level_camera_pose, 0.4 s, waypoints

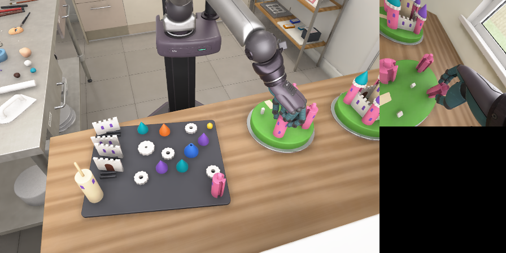R 275 569 519, -1 100 -2, 82 -1 -57, 28, tips 15 24 124, 24 66 125, 6 67 125, -10 38 58, -22 41 51. Camera 678, -1 76 65, 100 1 0
R569642380499600498582499443028t500500500i500500500m500500500r500500500l500500500

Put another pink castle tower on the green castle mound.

R569642380499600498582500443047t500491500i500511500m500510500r500501503l500500503
